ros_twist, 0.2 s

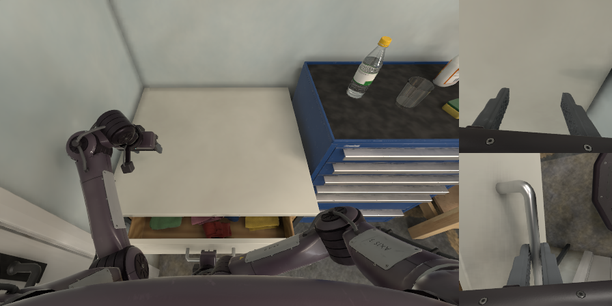R 258 65 706, 50 1 -87, -87 0 -50, 12. L 551 272 941, 37 0 -93, 0 100 0, 66. Base. Head 0 54. Camera 127 2 1519, 58 0 -81, 0 -100 0

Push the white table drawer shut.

right_twist: {linear: {x: 0.082, y: -0.005, z: 0.000}, angular: {x: -0.01, y: -0.17, z: 0.04}}
right_gripper: {position: 0.008}
left_twist: {linear: {x: 0.000, y: 0.000, z: 0.000}, angular: {x: 0.00, y: 0.00, z: 0.00}}
left_gripper: {position: 0.066}
cmd_vel: {linear: {x: 0.000, y: 0.000}, angular: {z: 0.00}}
head: {pan: 0.00, tilt: 0.00}
